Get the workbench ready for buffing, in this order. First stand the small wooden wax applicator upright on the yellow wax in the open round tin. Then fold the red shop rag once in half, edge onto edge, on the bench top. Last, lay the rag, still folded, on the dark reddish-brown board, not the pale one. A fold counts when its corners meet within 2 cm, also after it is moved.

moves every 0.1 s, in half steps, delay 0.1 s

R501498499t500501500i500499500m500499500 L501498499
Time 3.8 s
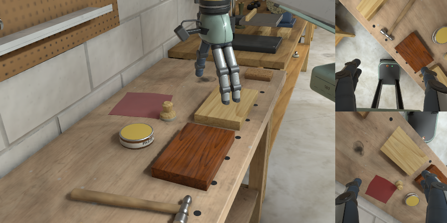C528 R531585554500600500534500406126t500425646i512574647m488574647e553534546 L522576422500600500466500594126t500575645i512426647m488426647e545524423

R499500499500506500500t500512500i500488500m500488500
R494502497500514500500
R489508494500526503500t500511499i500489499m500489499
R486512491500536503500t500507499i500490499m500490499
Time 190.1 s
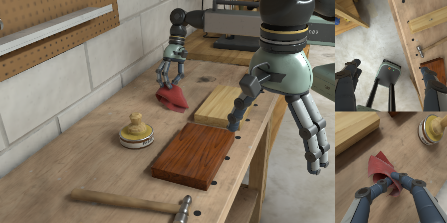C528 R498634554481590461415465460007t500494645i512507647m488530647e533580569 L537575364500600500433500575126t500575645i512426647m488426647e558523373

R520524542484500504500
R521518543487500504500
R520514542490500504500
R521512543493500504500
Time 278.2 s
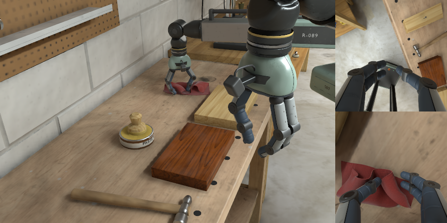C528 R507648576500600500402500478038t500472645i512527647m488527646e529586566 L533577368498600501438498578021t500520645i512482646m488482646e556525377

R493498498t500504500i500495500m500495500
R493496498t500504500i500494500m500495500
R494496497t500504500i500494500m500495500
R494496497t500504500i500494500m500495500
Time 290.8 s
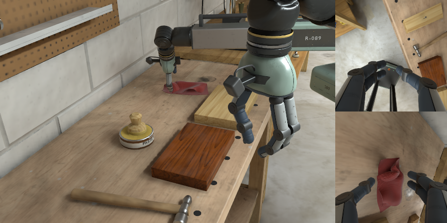C528 R498640579507586551510448585071t500456646i512544647m488544647e518586542 L533577368498600501438498578021t500520645i512482646m488482646e556525377

hold
hold
R501484499500492500500t500506500i500495500m500495500
R501472499499482499500t500501500i500499500m500499500
R503460500499470499500t500505499i500496499m500496499
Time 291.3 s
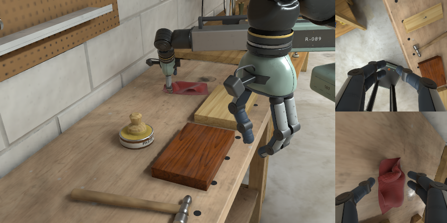C528 R498640579506585552509448585067t500458646i512542647m488542647e519585542 L533577368498600501438498578021t500520645i512482646m488482646e556525377

R504460502499460499500t500505500i500495500m500495500
R507468502500456500500
R508478503500454500500t500505500i500495500m500495500
R510488505500454500500i500495500m500495500
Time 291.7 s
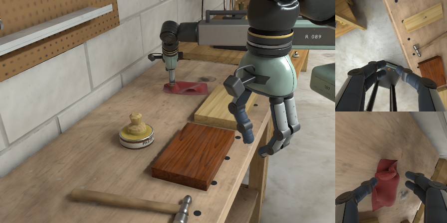C528 R498634579494586551489449585057t500463646i512537647m488537647e527581542 L533577368498600501438498578021t500520645i512482646m488482646e556525377

R508492506499454499500t500504499
R508494506497454500500t500501500
R508494506499454501500t500504500i500497500m500497500
R510496507500452500500t500500501i500499500m500499500
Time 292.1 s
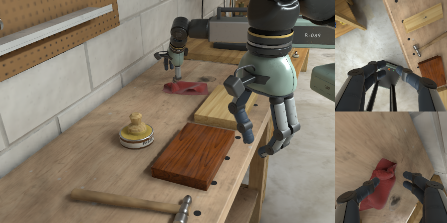C528 R499633580481586547465450579050t500466645i512533647m488533647e536580545 L533577368498600501438498578021t500520645i512482646m488482646e556525377

R510496507500452500500
R508498506499452499500t500498500
R508498506499454499500
R508498506500454500500
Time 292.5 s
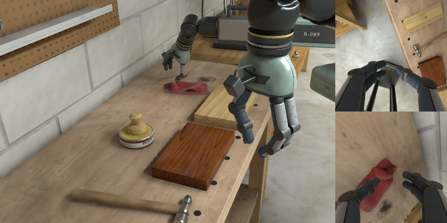C528 R500632581469587539444450566049t500466646i512532647m488533647e544579549 L533577368498600501438498578021t500520645i512482646m488482646e556525377

R508498509500454500500
R508500509500454500500
R508500509499454499500
R508500506499452499500
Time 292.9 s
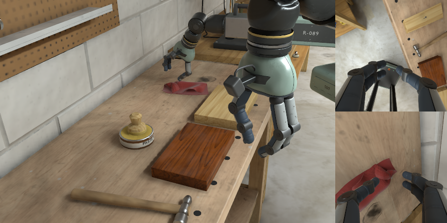C528 R501633582460587529428450548050t500466645i512532647m488533647e550579555 L533577368498600501438498578021t500520645i512482646m488482646e556525377

R507500507499452499500
R507500507500452500500
R507502507500454500500
R507502507499454501500
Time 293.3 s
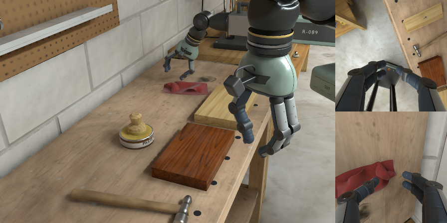C528 R502633583454587516417451526050t500466645i512532647m488533647e553580563 L533577368498600501438498578021t500520645i512482646m488482646e556525377

R507504507497454500500
R507506507499454499500
R506510506499452499500
R506516506500452500500
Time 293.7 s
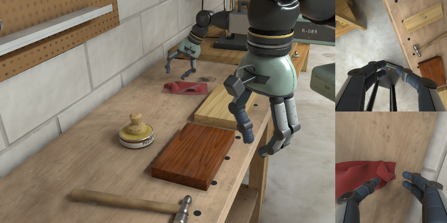C528 R503634584451587502413451503050t500466645i512532647m488533647e554581571 L533577368498600501438498578021t500520645i512482646m488482646e556525377

R504524504500454500500
R503526503500462500500
R500526500499472499500
R500516500499484499500
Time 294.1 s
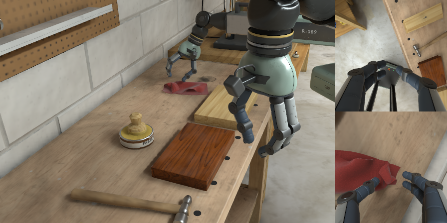C528 R504638584453587489415451480050t500466645i512532647m488533647e553584577 L533577368498600501438498578021t500520645i512482646m488482646e556525377

R500508500500492500500
hold
hold
hold
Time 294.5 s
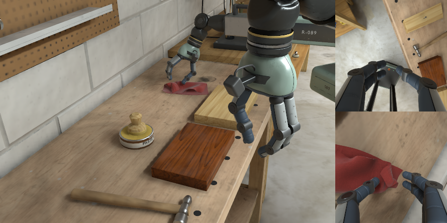C528 R504640584453587487416451476050t500466645i512532647m488533647e553585579 L533577368498600501438498578021t500520645i512482646m488482646e556525377

R493504504
R484510507
R483518508
R487522504
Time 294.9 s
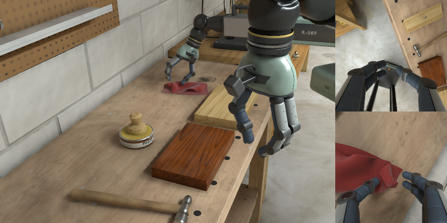C528 R502642585453587487416452476050t500466645i512532647m488533647e551587580 L533577368498600501438498578021t500520645i512482646m488482646e556525377

R490520501
R486514497
R482506495
R482500495
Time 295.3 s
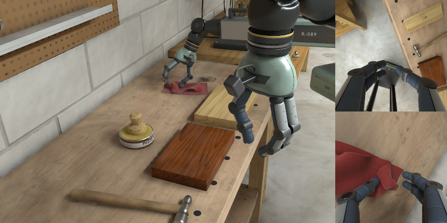C528 R499645585453587487416452476050t500466645i512532647m488533647e549589580 L533577368498600501438498578021t500520645i512482646m488482646e556525377

R486498497
hold
hold
hold
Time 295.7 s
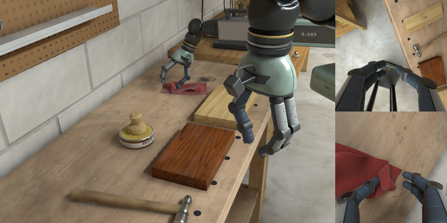C528 R498645585453587487416452476050t500466645i512532647m488533647e547589580 L533577368498600501438498578021t500520645i512482646m488482646e556525377

R499490499
R497484497
R493480496
R489480494
R486482494
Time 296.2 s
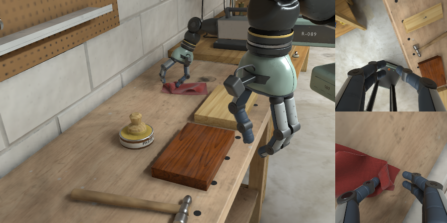C528 R497643585453587487416452476050t500466645i512532647m488533647e546587579 L533577368498600501438498578021t500520645i512482646m488482646e556525377

R485484493
hold
hold
hold
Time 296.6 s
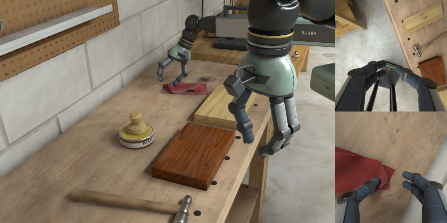C528 R494641584453587487416452476050t500466645i512532647m488533647e544586579 L533577368498600501438498578021t500520645i512482646m488482646e556525377

hold
R496496496502500496500
R489496491502500493500
R485496487503500492500
R485496487503500492500
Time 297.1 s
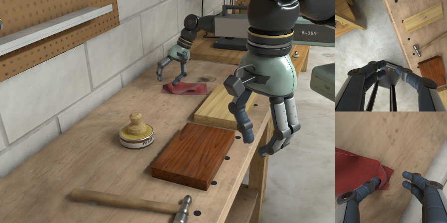C528 R493640583456589487415454476050t500466645i512532647m488533647e541585577 L533577368498600501438498578021t500520645i512482646m488482646e556525377

R483496488503500492500
R482496490503500492500
R483496491502500493500
R483496491502500493500
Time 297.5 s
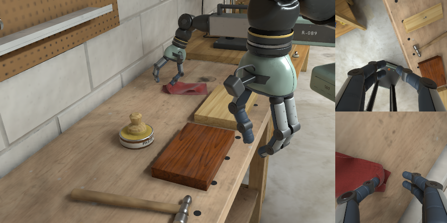C528 R490640581460591489412459475050t500466645i512532647m488533647e536584575 L533577368498600501438498578021t500520645i512482646m488482646e556525377

hold
hold
R499498499
hold
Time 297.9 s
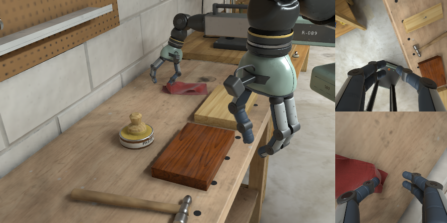C528 R489640580463592489411461475050t500466645i512532647m488533647e534583575 L533577368498600501438498578021t500520645i512482646m488482646e556525377

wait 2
R494498497500500497500
R486500494502500493500
R480500491503500492500
R478502491503500492500
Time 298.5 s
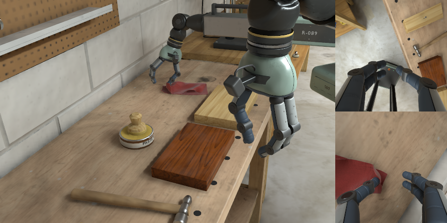C528 R487640580465593490411463474050t500466645i512532647m488533647e530583574 L534577368498600501438498578021t500520645i512482646m488482646e556525377

R479504492502500493500
R479506492502500493500
R480508494
R483506494502500496500
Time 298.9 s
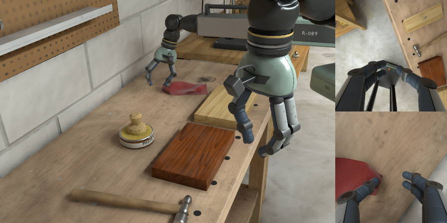C528 R483642578469595491409468474050t500466645i512532647m488533647e525583573 L533577368498600501438498578021t500520645i512482646m488482646e556525377

R487504495
hold
R499500499501500499500
hold
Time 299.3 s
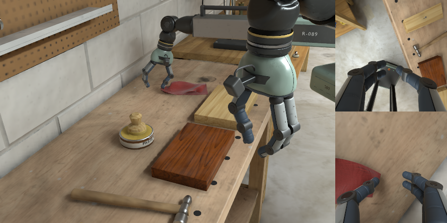C528 R481643578470595491409469474050t500466645i512532647m488533647e522584572 L533577368498600501438498578021t500520645i512482646m488482646e556525377

hold
R503476500
R506458500
R524446508498506504500
